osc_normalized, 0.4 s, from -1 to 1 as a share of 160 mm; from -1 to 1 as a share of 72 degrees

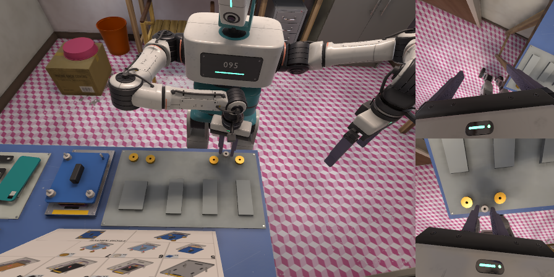R 316 21 32, 0 0 -100, -15 -99 0, 33. L 399 354 217, 0 0 -100, 58 -81 0, 128. Base. Camera 797 -23 743, -60 -4 -80, -10 99 3

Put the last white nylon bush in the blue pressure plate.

[-0.003, 0.003, -0.090, 0.000, 0.000, 0.000, 0.49, 0.000, 0.000, 0.000, 0.000, 0.000, 0.000, -1.00, 0.000, 0.000, 0.000]
